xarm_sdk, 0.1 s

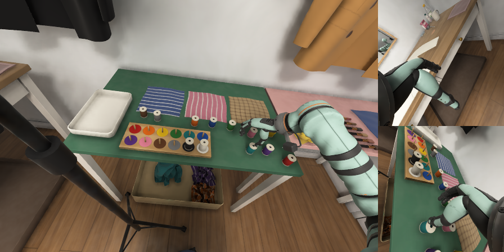R 447 -376 87, 0 0 -100, 92 38 0, 47, tips 12 9 105, 18 69 105, 4 70 106. L 432 528 167, 0 -1 -100, -71 -70 0, 81, tips 13 10 103, 18 -89 104, 3 -89 105. Base. Head -20 32. Camera 239 -30 487, 59 -29 -75, -32 -94 11
right.set_servo_cartesian([447.0, -375.9, 86.7, 179.9, -0.1, 112.4])
right.set_gripper_position(500)
right.move_thumb(12.3, 9.3, 104.6)
right.move_index(18.0, 69.0, 105.5)
right.move_middle(3.8, 69.7, 105.5)
left.set_servo_cartesian([431.6, 528.2, 167.2, 179.9, -0.3, -45.2])
left.set_gripper_position(850)
left.move_thumb(12.7, 10.3, 103.3)
left.move_index(17.8, -89.0, 104.3)
left.move_middle(3.4, -89.5, 105.3)
base.move(0.0, 0.0, 0.0)
head.move(-19.9, 32.0)

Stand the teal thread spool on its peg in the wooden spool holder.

right.set_servo_cartesian([441.0, -395.8, 76.2, 180.2, 0.1, 112.3])
right.set_gripper_position(502)
right.move_thumb(12.4, 8.8, 104.6)
right.move_index(18.0, 69.2, 105.5)
right.move_middle(3.8, 69.5, 105.5)
left.set_servo_cartesian([431.6, 528.4, 167.0, 179.9, -0.3, -45.2])
head.move(-19.8, 32.1)
